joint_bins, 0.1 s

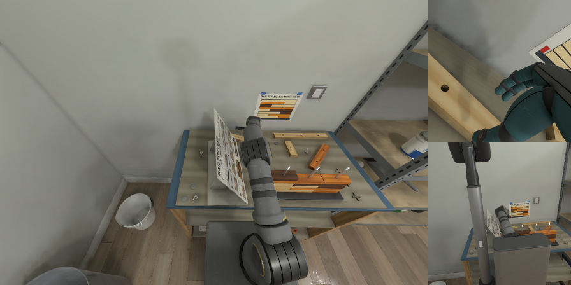R joints -11 60 -28 62 24 27 4, 688 -62 68, 0 0 -100, 95 -32 0, 53, tips 13 6 105, 17 72 105, 4 73 105. Torso joints 591. Base. Head 0 47. Camera 20 159 713, 68 0 -73, 0 -100 0

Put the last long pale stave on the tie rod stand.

129 131 130 128 129 125 128 170 128 128 128 128 128 128 128 128 128 128 128 128 128 128 128
